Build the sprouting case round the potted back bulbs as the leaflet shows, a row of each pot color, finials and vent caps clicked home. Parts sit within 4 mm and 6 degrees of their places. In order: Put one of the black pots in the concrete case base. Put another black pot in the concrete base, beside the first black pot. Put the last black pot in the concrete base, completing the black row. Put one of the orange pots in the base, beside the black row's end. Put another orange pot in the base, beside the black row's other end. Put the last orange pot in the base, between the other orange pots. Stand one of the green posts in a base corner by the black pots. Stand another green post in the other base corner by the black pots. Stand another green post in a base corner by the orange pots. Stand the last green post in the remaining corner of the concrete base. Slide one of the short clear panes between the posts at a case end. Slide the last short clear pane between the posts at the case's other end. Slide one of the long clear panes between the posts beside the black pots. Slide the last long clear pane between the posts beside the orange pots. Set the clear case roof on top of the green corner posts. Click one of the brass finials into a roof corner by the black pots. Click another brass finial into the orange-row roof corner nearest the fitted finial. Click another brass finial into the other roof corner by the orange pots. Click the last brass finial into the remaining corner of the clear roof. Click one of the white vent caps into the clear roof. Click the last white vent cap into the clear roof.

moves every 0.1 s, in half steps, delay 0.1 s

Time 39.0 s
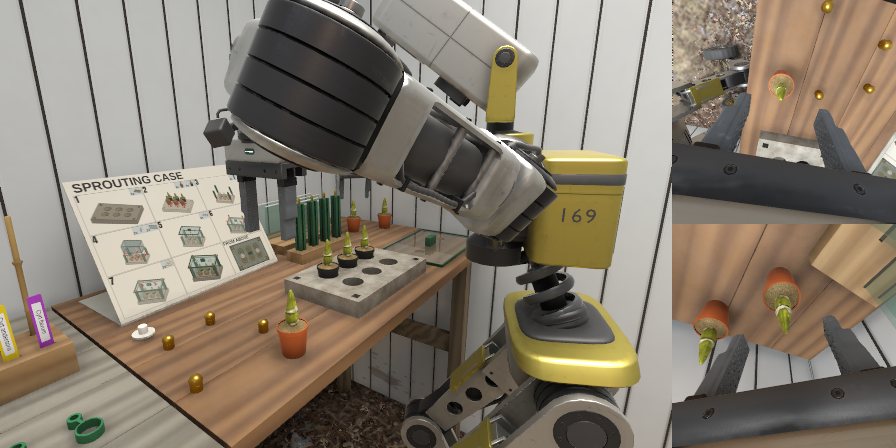C514 R511556568495594534401500487075e585507538 L474534378500600501421500561064e495492310

hold
R499512503
R499530507
R498556512
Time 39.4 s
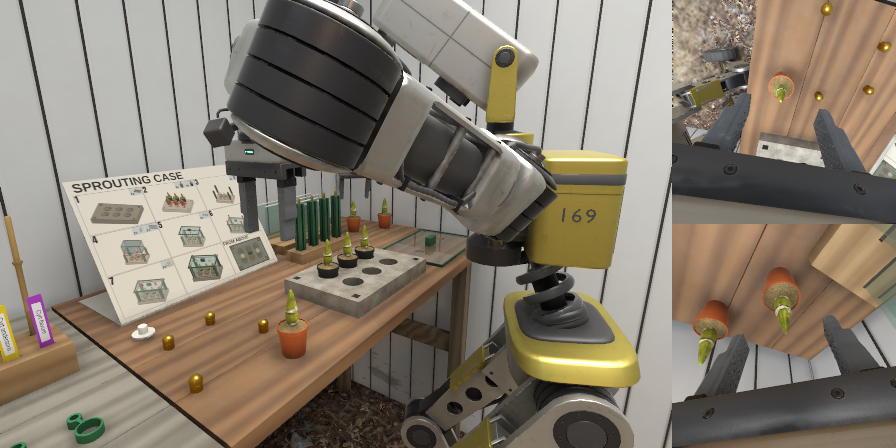C514 R511557569495594534401500487075e585507538 L474534378500600500421500561064e495492311

R499574513
R499574513
R498564512
R498548510
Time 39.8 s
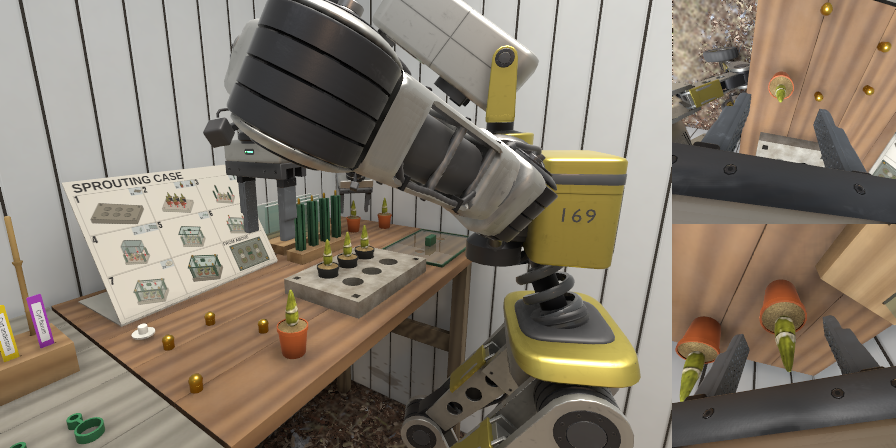C514 R511570571496594534401500487075e583509539 L473534378500600500421500561064e495492311

R499532507
R499516503
hold
hold
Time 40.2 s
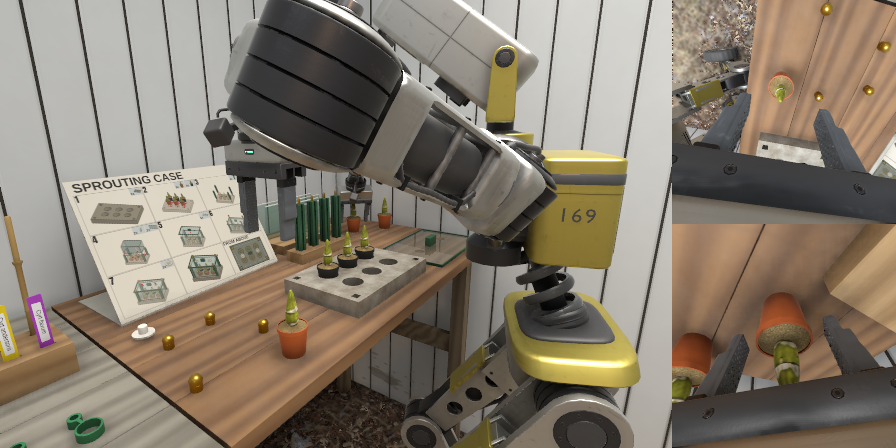C514 R510578573495594534401500487075e582511539 L473534378500600500421500561064e495492311

R500500500500500500471
hold
hold
R502500499500500500493
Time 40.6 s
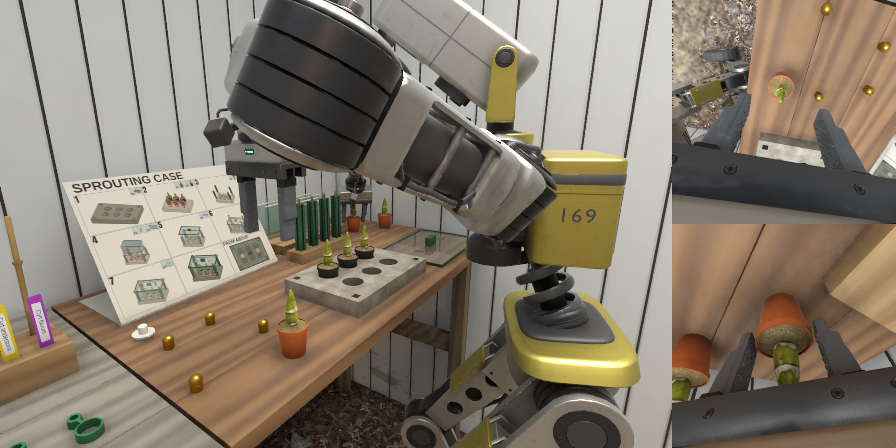C514 R510578573495594534401500487050e582511539 L473534378500600500421500561064e495492311

hold
R500498500
hold
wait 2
R500488500
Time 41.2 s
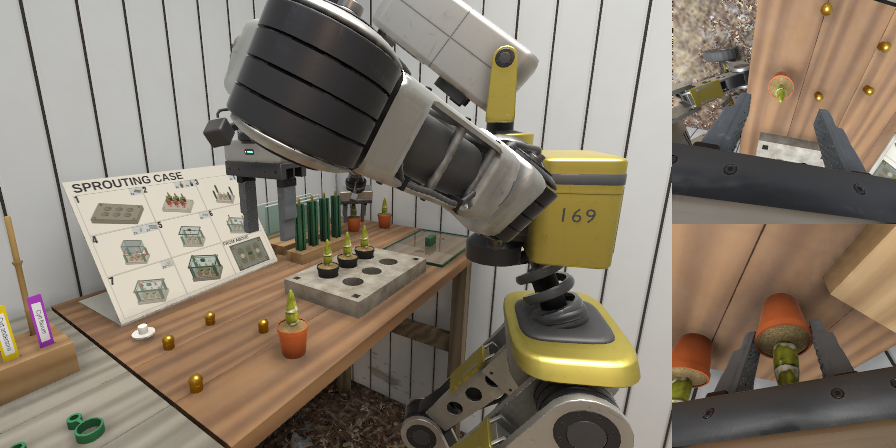C514 R511578573495594534401500487049e582511539 L473534378500600500421500561064e495492311

R502476495500504500500
R510470478500514500500
R519472457500528500500
R531474430499542498500
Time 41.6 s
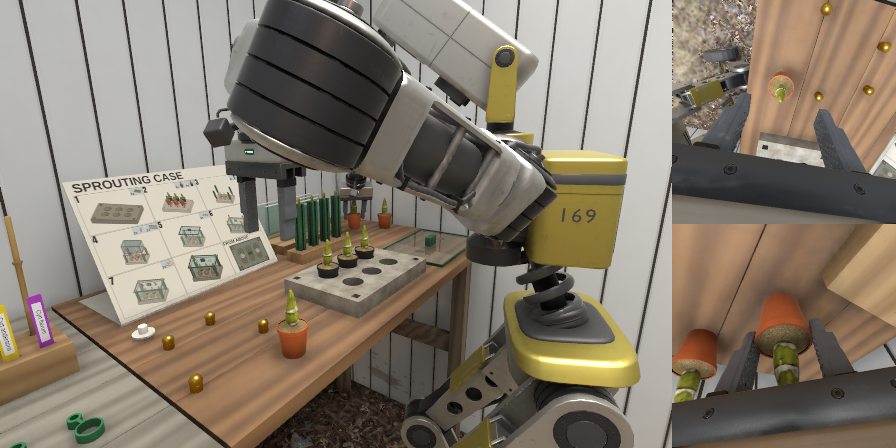C514 R512573570497594534400500494049e584510539 L473534378500600500421500561064e495492311

R542476406499552498500
R548478390500560500500
R552482382500564500500
R552486378499566498500
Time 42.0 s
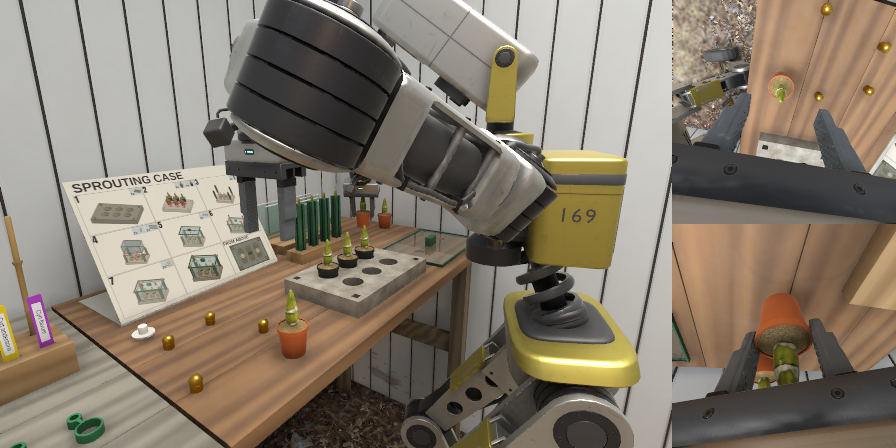C514 R519569552509594533404499527049e586511539 L473534378500600500421500561064e495492311

R553488375497566499500
R549488372497566499500
R547488371499566498500e471480499
R540488370499566498500e462474499
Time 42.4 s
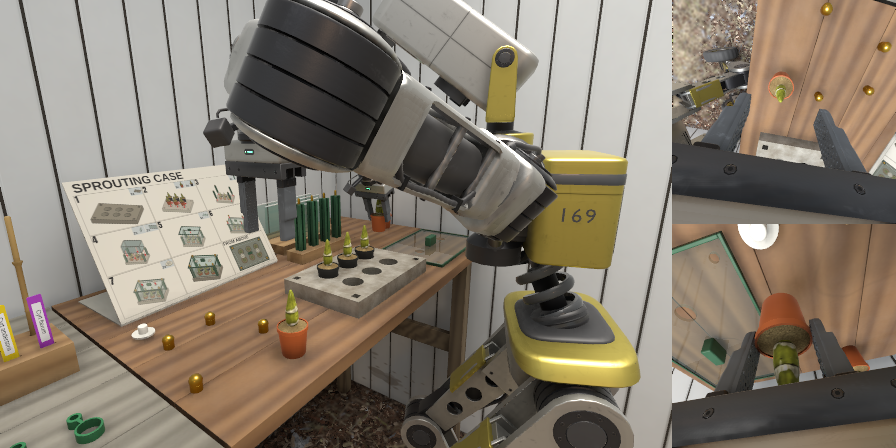C514 R530566526523594525427499569049e585510539 L474534378500600500421500561064e495492311

R533488368497568499500e455472496
R518488366497568499500e438468492 L500502500
R504488368497568499500e424464485
R484490372497566499500e412462477
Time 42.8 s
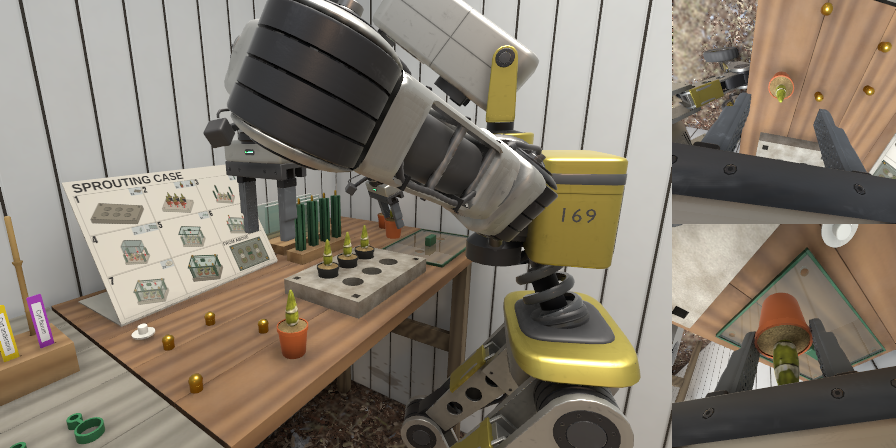C514 R537563495533594510474499596049e570501537 L474534378500600500421500561064e495492311

R466494382497562499500e409464470
R462506401497554499500e419476469
R467516423498544501500e440490476
R479522452496530502500e463502485
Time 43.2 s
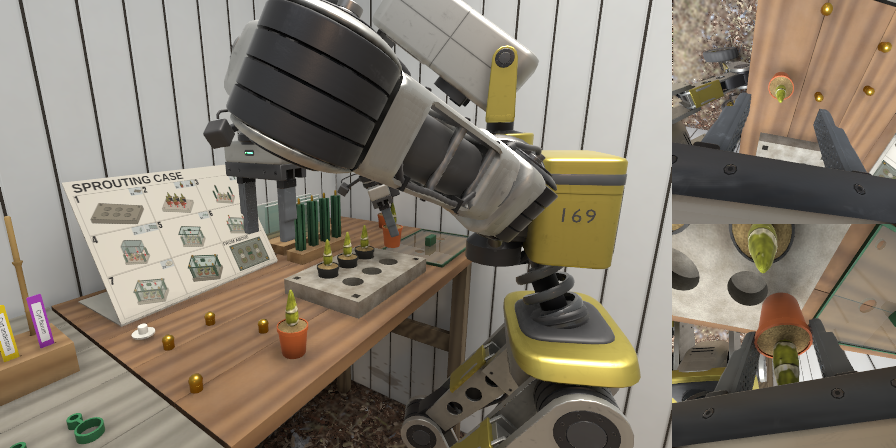C514 R532562474534594497511499599049e556496532 L473534378500600500421500561064e495492311

R491526478498516501500e483508496
R495518493e494506501
Re498502501
hold
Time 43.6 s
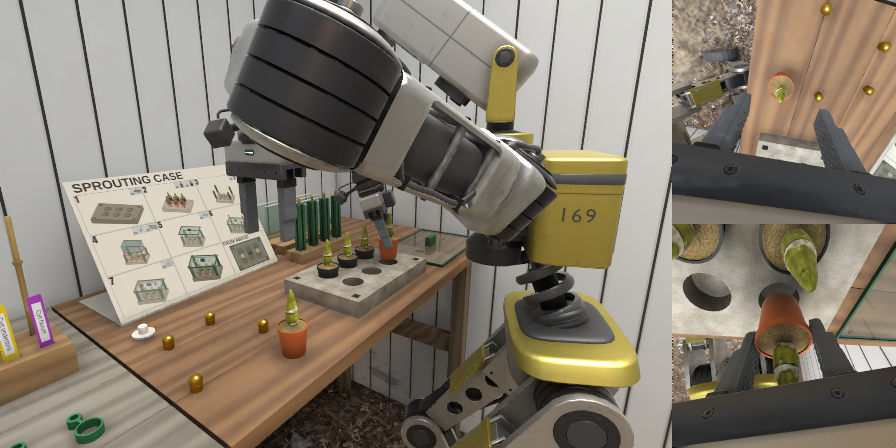C514 R529567468533594492526500597049e551497530 L473534378500600500421500561064e495492311

hold
R502512499
R502526499
R502538499
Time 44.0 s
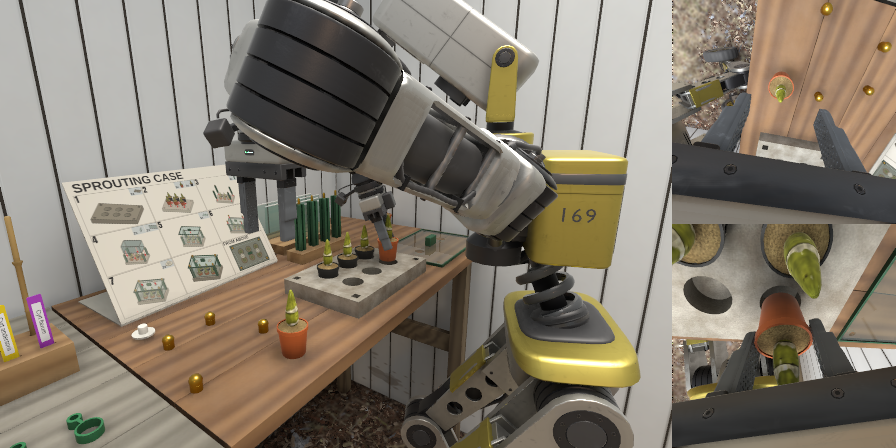C514 R529569468533594492525500597049e550498530 L473534378500600500421500561064e495492311

R500540500
R500530500
R500518500
R500508500
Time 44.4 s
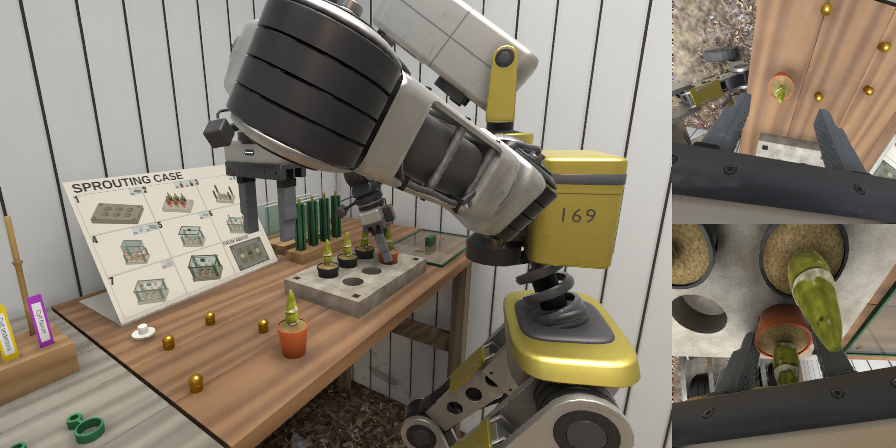C514 R529576468533594492525500597049e548501530 L473534378500600500421500561064e495492311

hold
hold
R500500500500500500514 L501498502500508500500
L502500506500518500500
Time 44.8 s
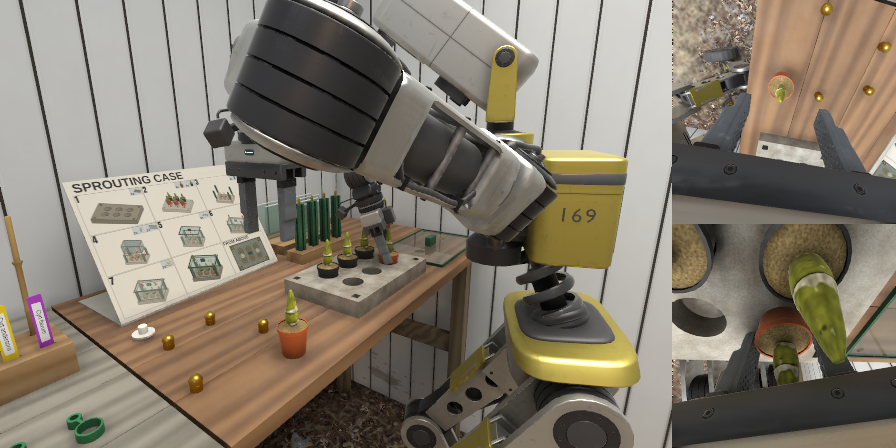C514 R529576468533594492525500597049e548501530 L473534378500600500421500561064e495492311

L507518512500534500500
R500498500 L512542519500548500504
R498486501 L515560524500560500500
R494468502 L516568526500564500505e481518512
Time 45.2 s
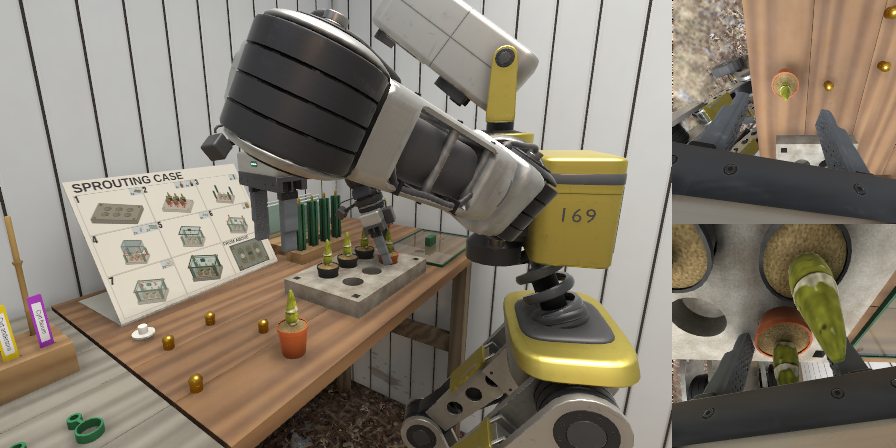C514 R529576468533594492525500597063e548501530 L475540381500600500441500581068e493493312

R490440502 L517568523500560500500e484514513
R486418504 L515560520500552500500
R486418504e515462496 L510546513500538500500
R487430506e514466496 L503530507502522499500
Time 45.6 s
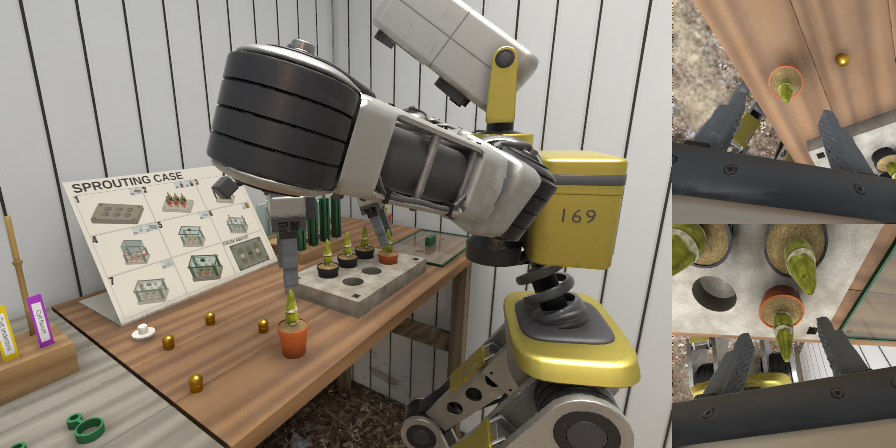C514 R527562468533594492526500597063e551497530 L479554386500600499480500598073e490497315

R492442517501500502500 L501514502502510499500
R497450534501500506500 L500504500
R501452567502500510500
R500454596504500514500
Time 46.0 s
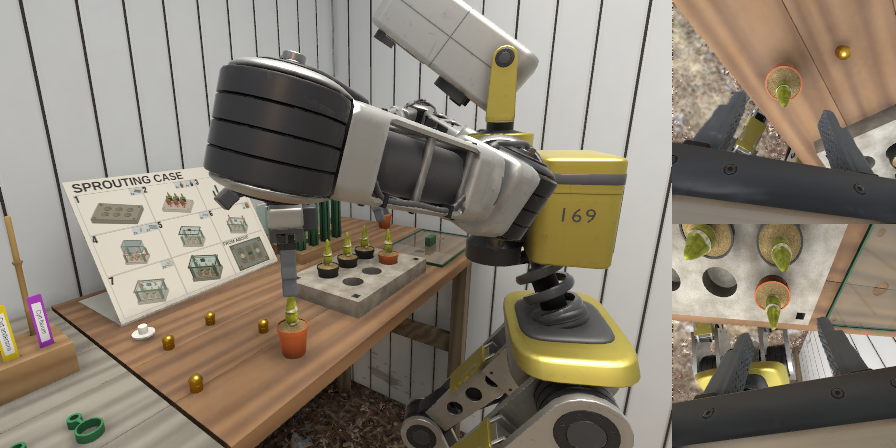C514 R525550474530595492525500597063e556492530 L479556386500600500487500599073e489498315

R499458614504500515500 L500500500
R498462621504500515500
R498464623507500517500
R498464623507500517500e567526508
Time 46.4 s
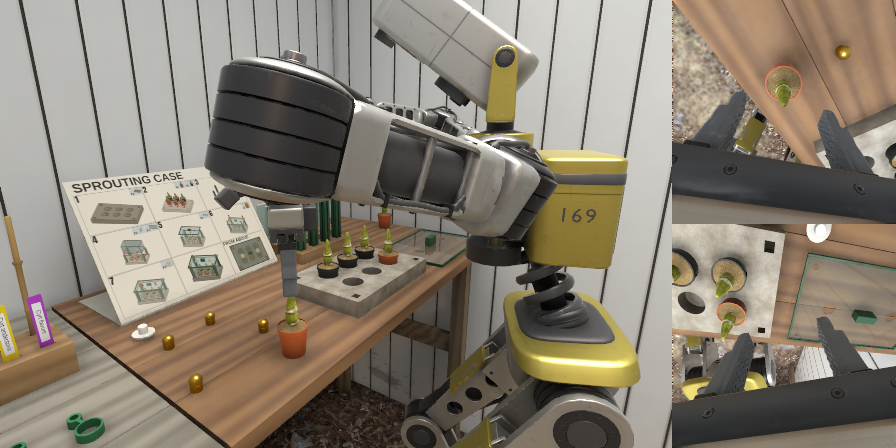C514 R525540501517598495526501597063e579500537 L479556387500600500487500599073e489498315

R499462624507500517500
R500464622506500515500
R499476609506500515500
R498490592506500513500
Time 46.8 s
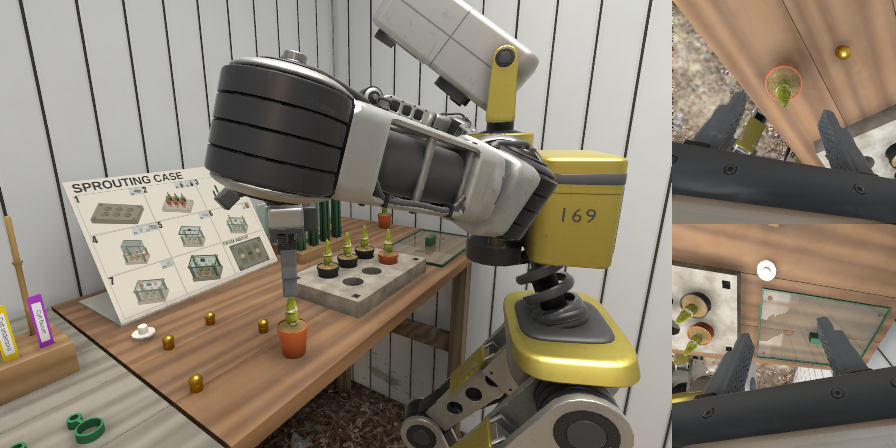C514 R525533524507600497526501597063e587504538 L479556386500600500487500599073e489498315

R498504562504500509500
R498514531502500506500
R498512512503500503500
hold
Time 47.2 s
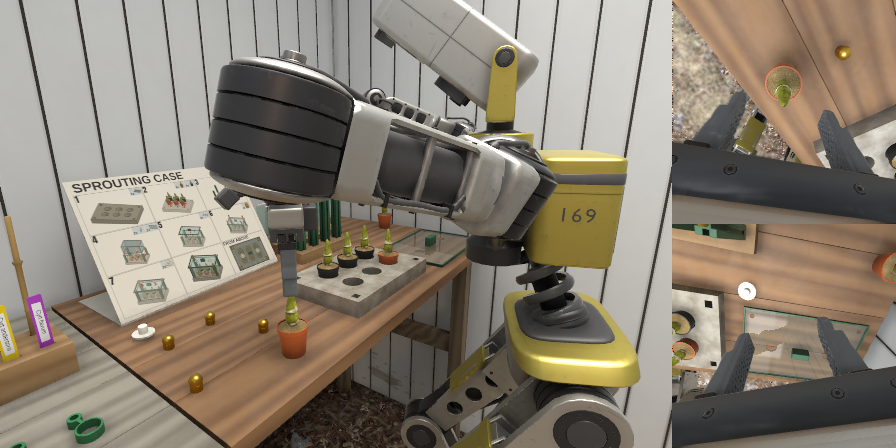C514 R525534535500600500526500597063e591507538 L479556386500600500487500599073e489498315

hold
L500512500
L500530500
L499556498
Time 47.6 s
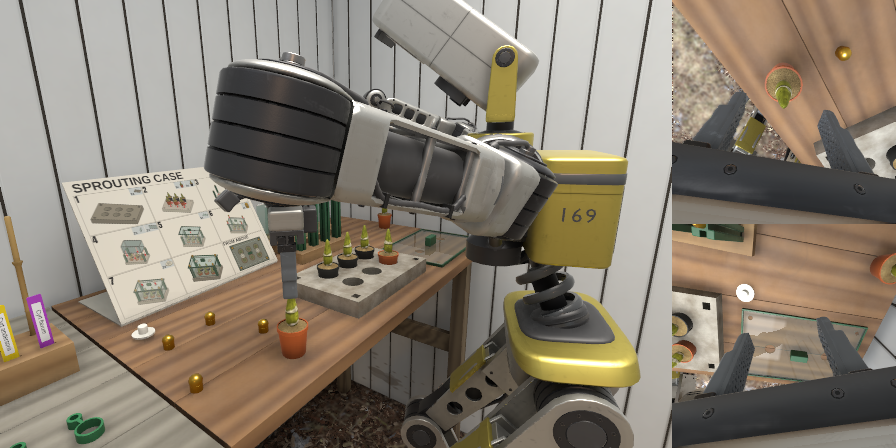C514 R525534535500600500526500597063e591507538 L479558387500600500487500599073e489499315

L499574498
L500574500
L500564500
L500548500
